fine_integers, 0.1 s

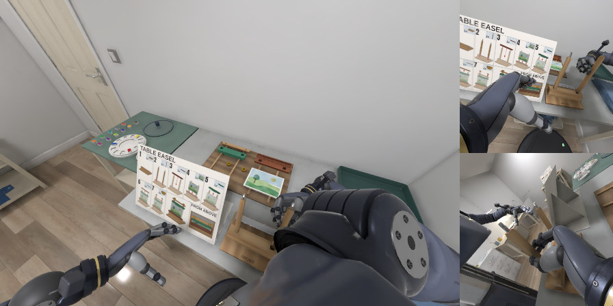R 160 -302 966, -43 89 -15, 90 43 -3, 11, tips 15 33 124, 24 59 125, 6 60 125, -10 43 56, -22 42 51. L 302 9 977, -52 -57 -64, -74 67 0, 96, tips 15 12 123, 21 -106 124, 4 -106 125, -13 -107 122, -28 -104 102. Base. Head -38 44. Camera 114 -51 1461, 56 -45 -70, -62 -78 0
15987,-30238,96623,-9736,-15013,-7919,1096,1454,3337,12384,2370,5901,12526,581,5964,12485,-1014,4304,5580,-2212,4231,5082,30183,912,97736,9324,-21082,4326,9600,1509,1199,12309,2107,-10571,12421,399,-10626,12528,-1252,-10685,12156,-2815,-10442,10219,0,0,0,-6690,7687

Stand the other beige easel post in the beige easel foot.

16039,-30025,96513,-9733,-15016,-7917,0,1676,4903,11846,2268,5034,12232,581,5260,12175,-1026,4328,5569,-2175,4231,5072,30189,912,97735,9324,-21082,4326,9600,1509,1199,12309,2107,-10571,12421,399,-10626,12528,-1252,-10685,12156,-2815,-10442,10219,3,-2,2,-6690,7687
